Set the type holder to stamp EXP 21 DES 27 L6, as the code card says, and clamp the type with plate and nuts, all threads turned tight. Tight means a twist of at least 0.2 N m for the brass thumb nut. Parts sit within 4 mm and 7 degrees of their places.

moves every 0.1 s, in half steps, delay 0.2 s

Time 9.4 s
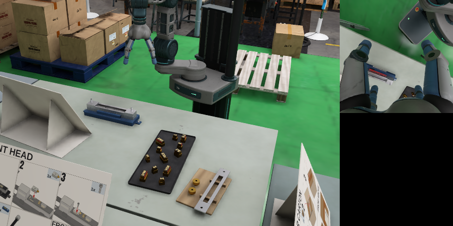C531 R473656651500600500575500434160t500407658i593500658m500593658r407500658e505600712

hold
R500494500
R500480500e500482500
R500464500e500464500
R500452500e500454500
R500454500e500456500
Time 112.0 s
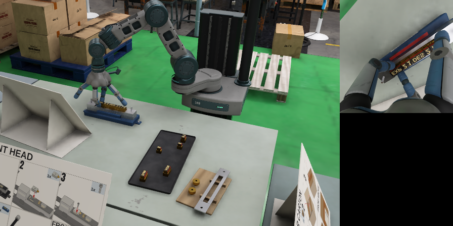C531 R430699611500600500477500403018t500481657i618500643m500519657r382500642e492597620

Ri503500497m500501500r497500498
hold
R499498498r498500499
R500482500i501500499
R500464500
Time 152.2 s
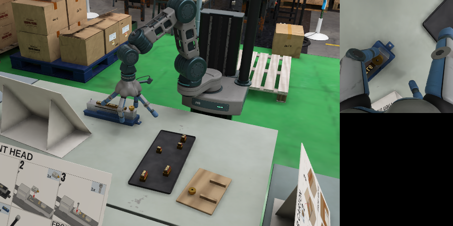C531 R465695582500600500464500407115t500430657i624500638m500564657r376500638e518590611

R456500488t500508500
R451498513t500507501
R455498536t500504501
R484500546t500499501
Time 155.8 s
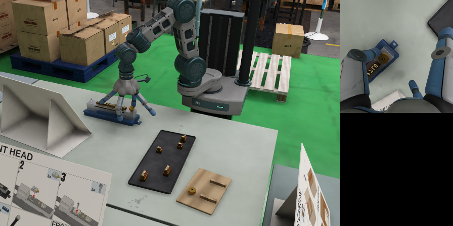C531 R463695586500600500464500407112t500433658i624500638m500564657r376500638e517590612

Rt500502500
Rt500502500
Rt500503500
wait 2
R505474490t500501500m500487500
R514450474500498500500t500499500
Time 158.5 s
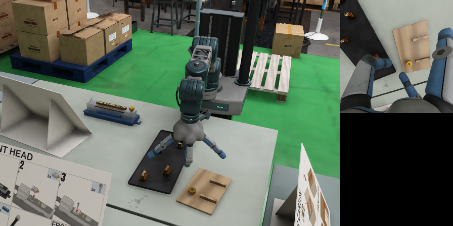C531 R522687488500600501502501400032t500471656i623500639m500522655r377500639e538616557

R502548470497496499500
R496540483t500499500m500503501
R497522492500500500500
R498506497
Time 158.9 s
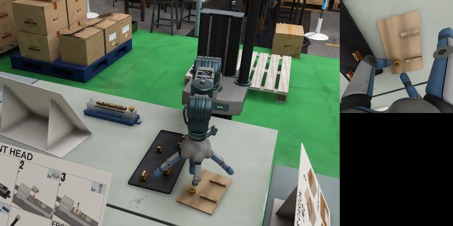C531 R527696478500600501506501400039t500471658i624500638m500528657r376500638e539633548

hold
hold
hold
hold
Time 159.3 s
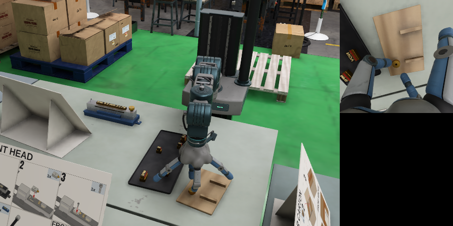C531 R526699477500600501506501400040t500471657i624500638m500529658r376500638e539637547

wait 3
R500514500498500501500
R501528502
R501532502
R500530500
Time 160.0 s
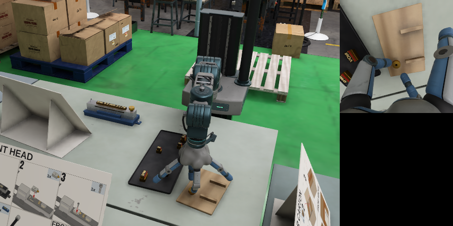C531 R526701477500600500506500400040t500471657i624500638m500529658r376500638e539636548

R499524498
R500516500
hold
hold
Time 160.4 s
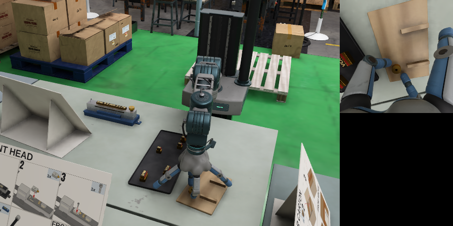C531 R526707477500600500506500400040t500471657i624500638m500529658r376500638e539636548

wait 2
Rt500505500m500495500
hold
Rt500505500m500494500
Rt500505500m500494500
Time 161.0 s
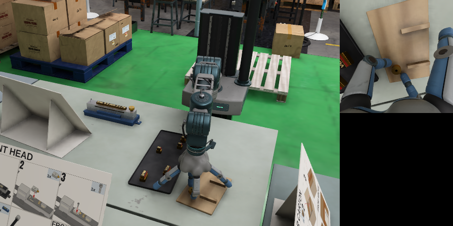C531 R526708477500600500506500400038t500471657i624500638m500528658r376500638e539636548

Rt500505500m500494500
Rt500505500m500494500
Rt500505500m500494500
Rt500502499m500495498
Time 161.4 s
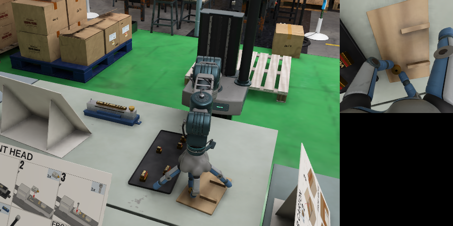C531 R526708477500600500506500400024t500478657i624500638m500521658r376500638e539636548

Rt500507496i498500502m500487493r505500504
Rt500513492i495500504m500479487r507500506
R499482503t500515492i493500506m500478487
R501448509i493500505r507500505
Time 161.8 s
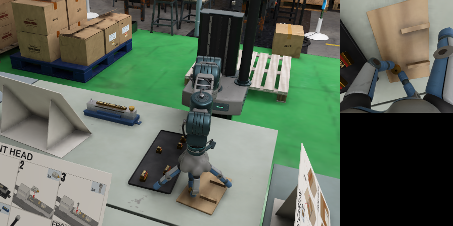C531 R526708477500600500506500400019t500480657i623500639m500518658r378500640e539636548

R495418522i493500505m500478487r507500505
R486402540i493500505r507500505
R465414561i493500505r507500505
R444446579i494500504r507500505
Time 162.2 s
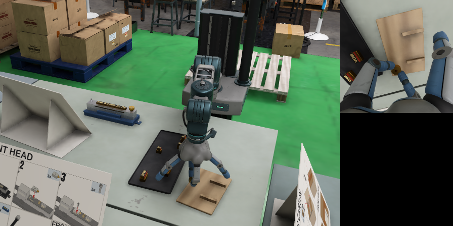C531 R526695480500600499506500400018t500481656i615500645m500518657r386500646e539628550

R428474592i493500504r507500504
R423490598i494500504r507500504
R423496598i495500503r507500504
R423498595i495500503r507500504
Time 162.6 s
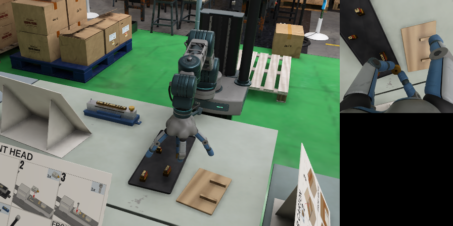C531 R513685497500600499506499400018t500481656i607500650m500518657r395500652e535609564

R422500596i494500503e476468559
R422500596
R423498595i495500503
R422498596
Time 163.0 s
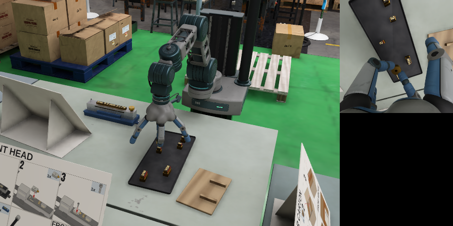C531 R496685519500600499506499400018t500481656i601500654m500518657r402500656e528599579

R422500596
R423500595
R423500595
R423500595
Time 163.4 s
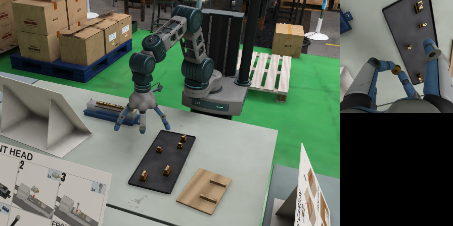C531 R479685540500600499507499400018t500481656i597500656m500518657r402500656e522594591

R423500595
R423498595
R423498595
R422500596
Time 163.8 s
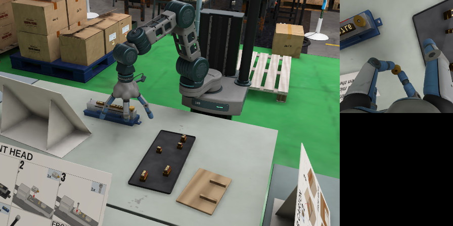C531 R463685560500600499506499400018t500481656i597500656m500518657r402500656e516593602

R422500596
R423500595
R425500594
R426500591
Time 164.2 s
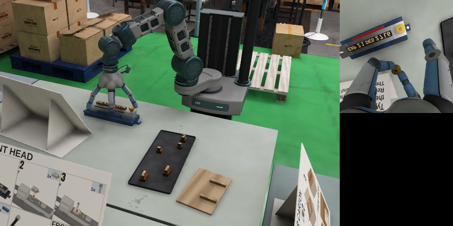C531 R446685582500600499506499400018t500481656i597500656m500518657r402500656e507593611

R430500586
R436498577
R445498569
R453500559
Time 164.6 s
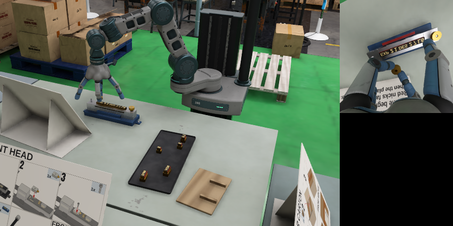C531 R430685601500600499506499400018t500481656i597500656m500518657r402500656e496595619

R461504547
R471506536
R481504522
hold
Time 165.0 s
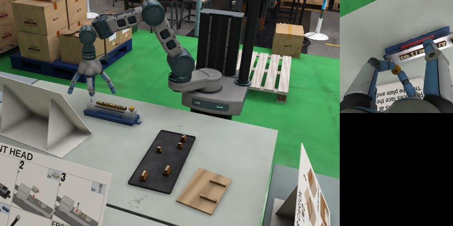C531 R420685613500600499506499400018t500481656i597500656m500518657r402500656e488597625

R498500501
hold
hold
hold
hold
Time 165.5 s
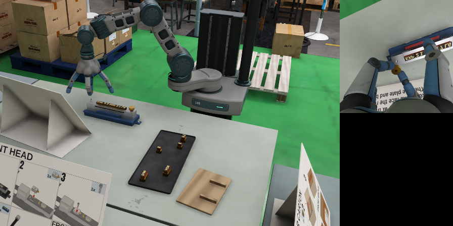C531 R418686615500600500506500400018t500481656i597500656m500518657r402500656e486598626

hold
R503510501
R504520499
R503522501
R500520500
R500516500
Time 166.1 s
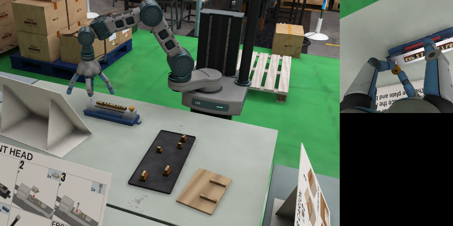C531 R419688615500600500506500400018t500481656i597500656m500518657r402500656e486598626

R500512500
R500512500
R500514500
R500514500
